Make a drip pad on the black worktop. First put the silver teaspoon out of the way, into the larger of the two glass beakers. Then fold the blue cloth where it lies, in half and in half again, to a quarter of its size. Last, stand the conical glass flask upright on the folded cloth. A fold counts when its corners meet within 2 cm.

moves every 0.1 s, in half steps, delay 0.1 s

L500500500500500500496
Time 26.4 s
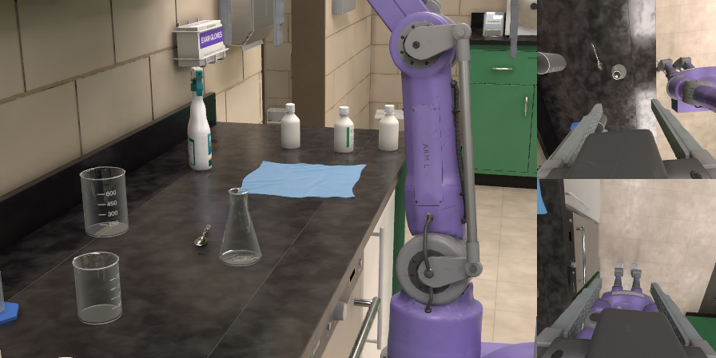C517 R626551624500600500596500471080e647539542 L492539592500600500596500471080e559535554

L493518507504500499500
L484546518510498499492
L475576531517496497500
L468598541521494496492
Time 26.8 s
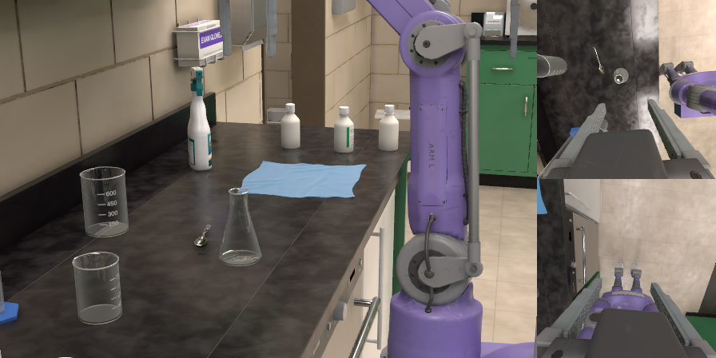C517 R626551624500600500596500471080e647539542 L489546595500600505596501472069e563535552

L463608545524494496500
L462610547524496496493
L461610545524496496500
L462610544525494494493
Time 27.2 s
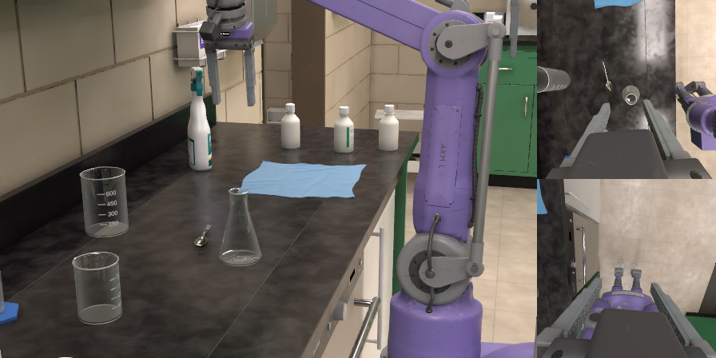C517 R626551624500600500596500471080e647539542 L480573606504597525597502476054e570535549

L463610545525494494500
L462608547524494496492
L461608545524494496500
L462608544524496493493
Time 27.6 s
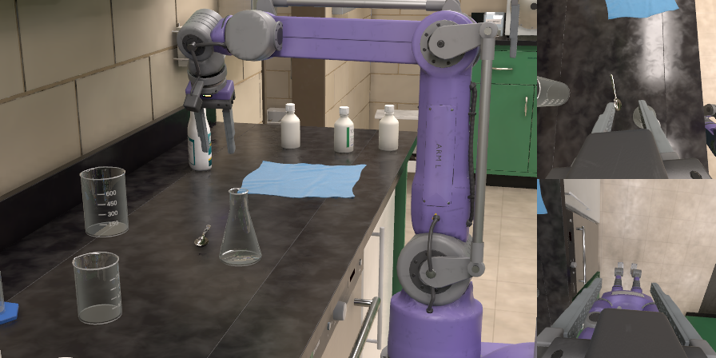C517 R626551624500600500596500471080e647539542 L473594615506591541598502481039e567535551

L462608544524496493500
L462608544524496493500
L473580533518496496500
L489534514
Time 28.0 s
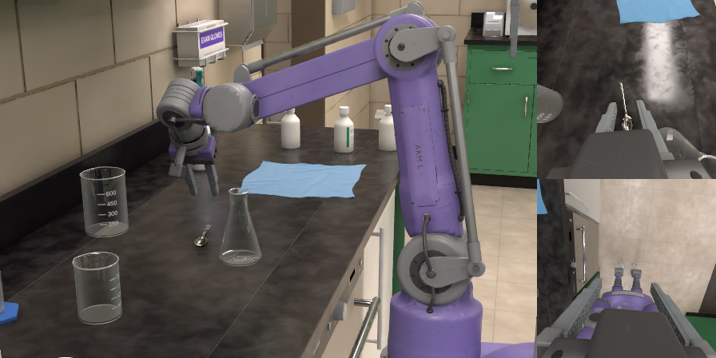C517 R626552624500600500596500471080e647539542 L464619625509581558599500484032e551537557

hold
hold
L500502500
L497520500
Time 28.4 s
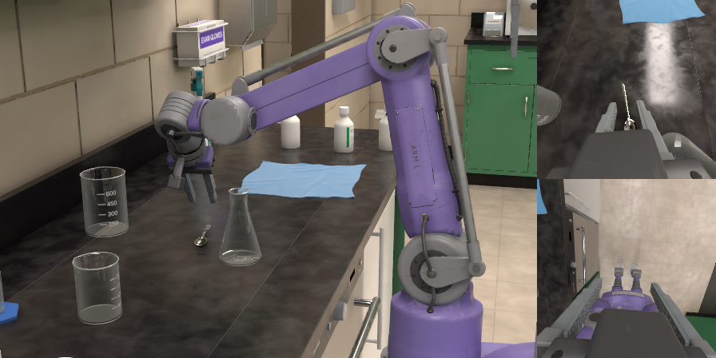C517 R626551624500600500596500471080e647539542 L464620625509581558599500484032e550537557

L497540500
L499556501
L499566501500502500500
L497562500
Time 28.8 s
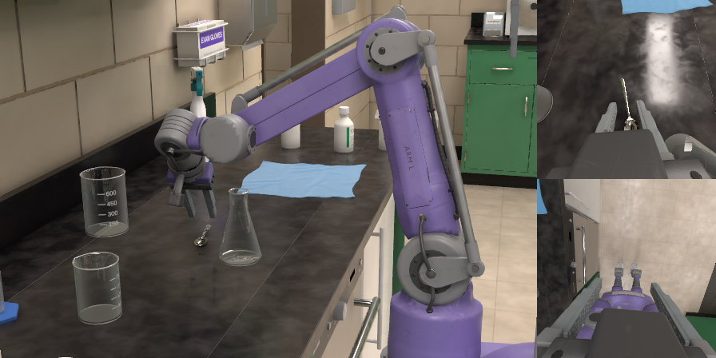C517 R626551624500600500596500471080e647539542 L464630625509581558599500484032e547538558

L499552499
L500536500
L500524500
L500512500
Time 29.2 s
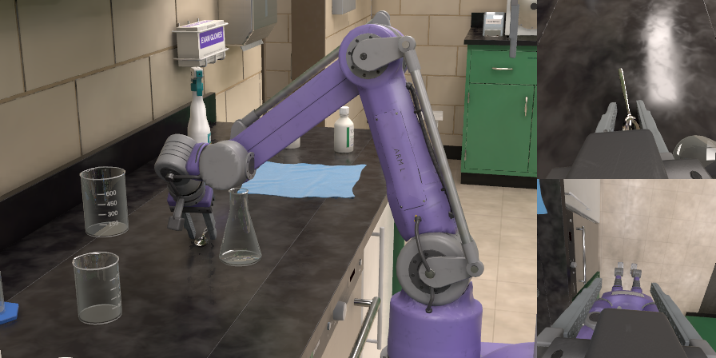C517 R626551624500600500596500471080e647539542 L463640625510580559599500484032e540540561

hold
hold
L500504500
L500500500497500500468
L500498500
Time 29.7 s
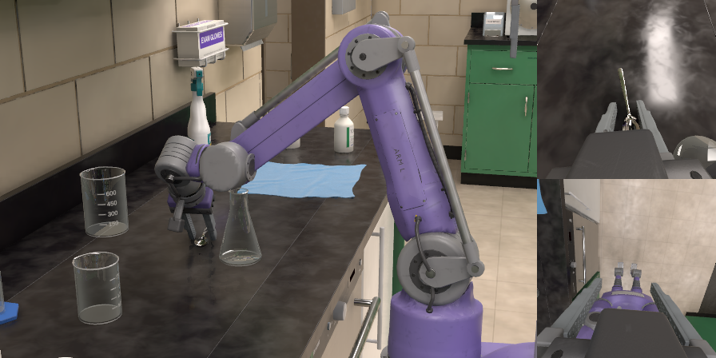C517 R626552624500600500596500471080e647539542 L463640625510580559599500484032e540540561

hold
hold
hold
hold
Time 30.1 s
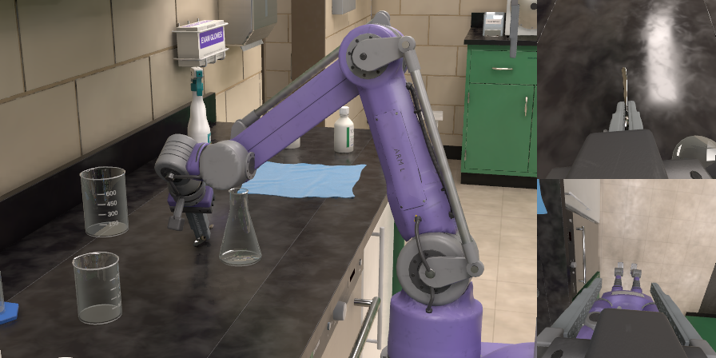C517 R626551624500600500596500471080e647539542 L463639625510581558599500484005e540540561

L499496499
L499478499
L496456501
L483432509497506508500
L465416516494512520500
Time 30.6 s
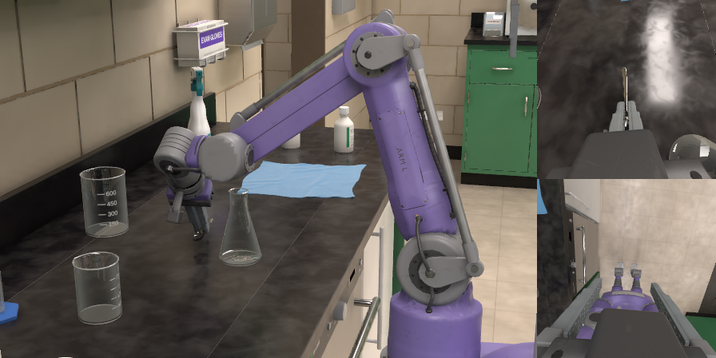C517 R626551624500600500596500471080e647539542 L462633626509581557599501483005e544539559

L442412524492518531500
L424414531487524538500
L415416534483528542500
L412418534482530541500
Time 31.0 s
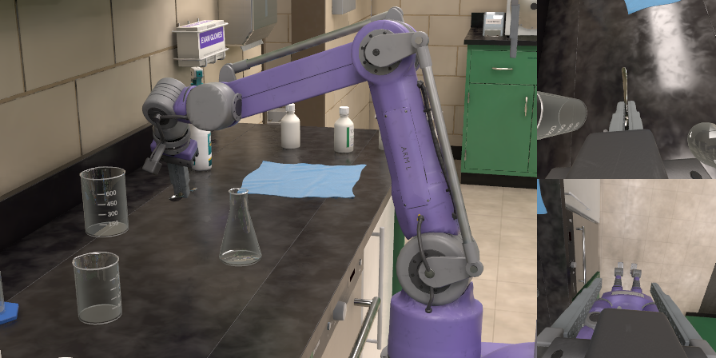C517 R626551624500600500596500471080e647539542 L449613631498587549592522466005e543540561

L412422531479530541500
L414426530476532541500
L419438527475532540500
L427450520473532535500
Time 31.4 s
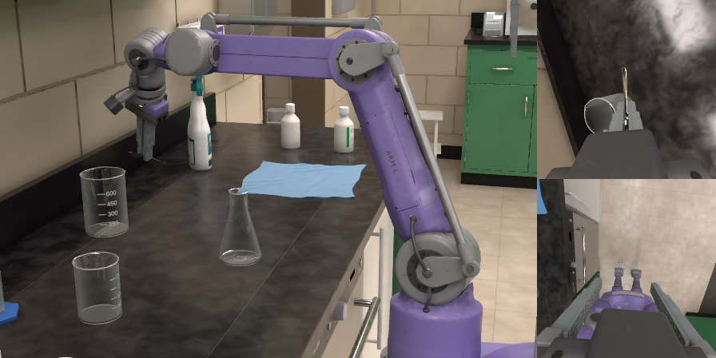C517 R626551624500600500596500471080e647539542 L430596638481591536571538441005e532545568

L439464513470532535500
L451476507469532534500
L458482506466532531500
L458484503463532528500
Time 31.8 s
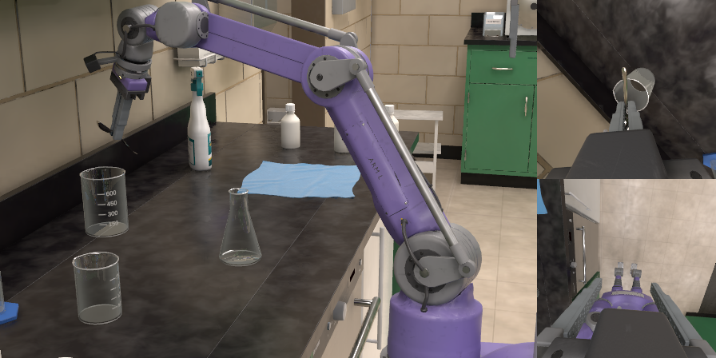C517 R626551624500600500596500471080e647539542 L417589640465591521544536417005e525552574

L459488502462532527500
L460492500460532526500
L463494500459530524500
L466496497460528520500
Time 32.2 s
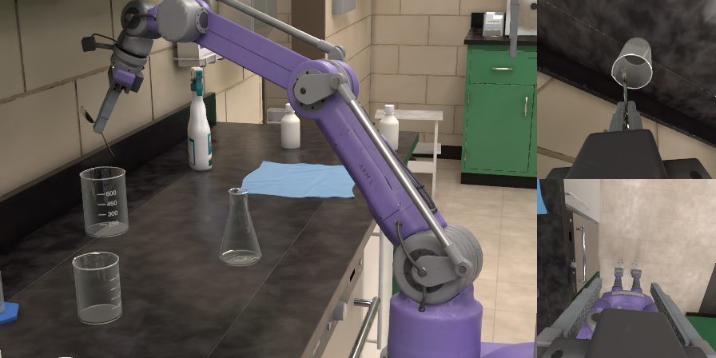C517 R626551624500600500596500471080e647539542 L408586640450587505516514402005e520559580

L479498499475516511500
hold
hold
hold
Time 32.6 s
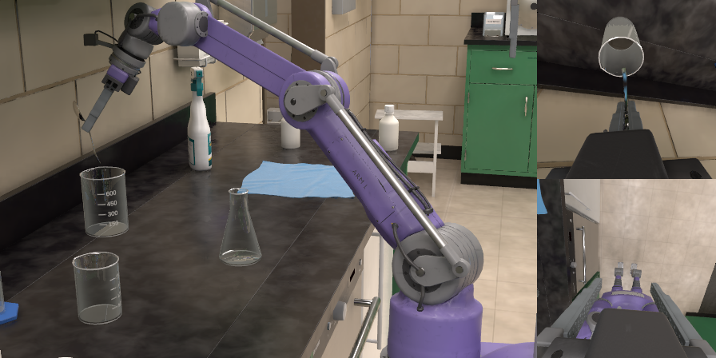C517 R626551624500600500596500471080e647539542 L405586640444583497505500400005e518561582

hold
L500520500
L501544501
L503562503
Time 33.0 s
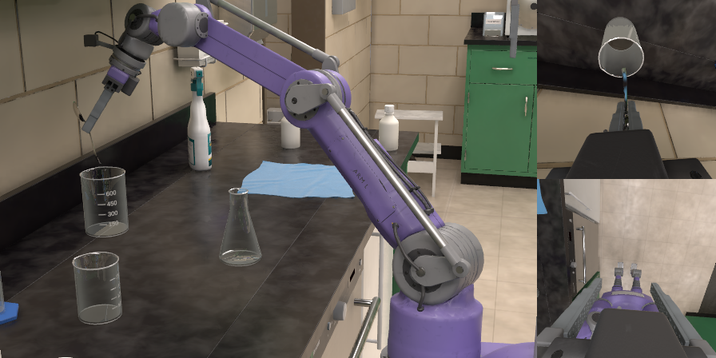C517 R626551624500600500596500471080e647539542 L405589640444583497506500400005e520559581

L503576503
L504584504
L506586503
L506582500
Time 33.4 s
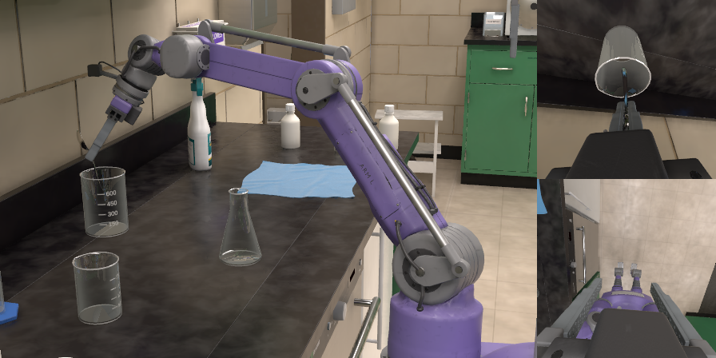C517 R626551624500600500596500471080e647539542 L405606641444583497506500400005e524556580

L506576500
L504556499
L501534499
L500516500
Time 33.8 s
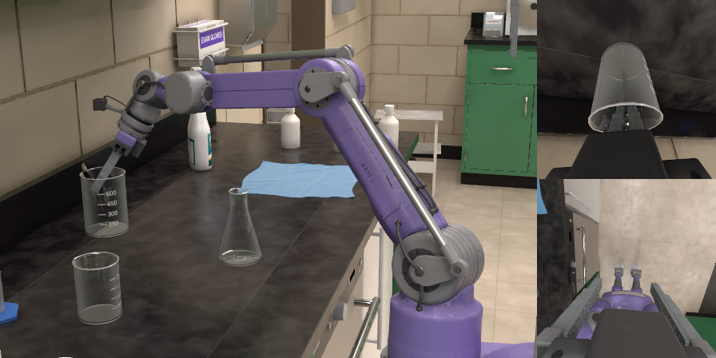C517 R626551624500600500596500471080e647539542 L406619641444583497506500400005e524556581

hold
hold
hold
hold
L500502500500502500510
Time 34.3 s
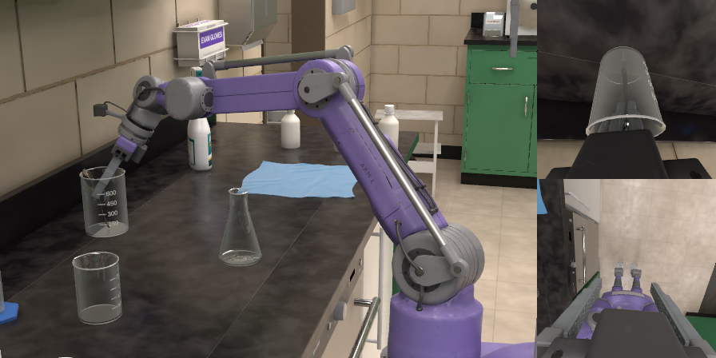C517 R626551624500600500596500471080e647539542 L406621641444583497506500400005e524556581

L500500500500502500504
L497500500500500500513
hold
hold
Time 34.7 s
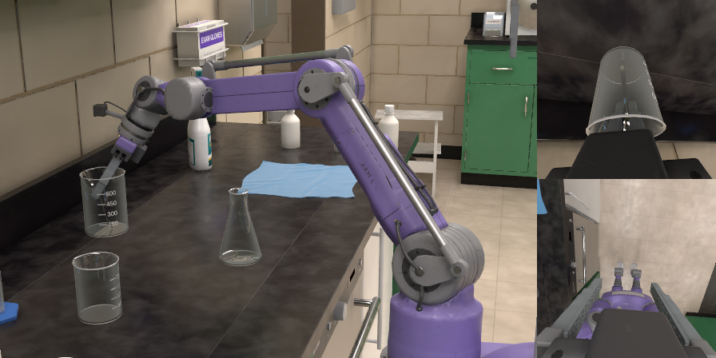C517 R626551624500600500596500471080e647539542 L406621641444583497505500400013e524556581

hold
L503496500500500500506
L506480500
L508460500
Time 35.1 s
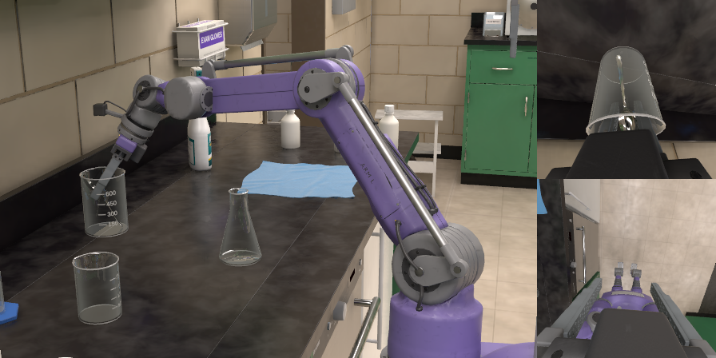C517 R626551624500600500596500471080e647539542 L407621641444583497505500400024e524556581

L516436501
L521420501501498501500
L528424508508492500500
L535440518517484500500
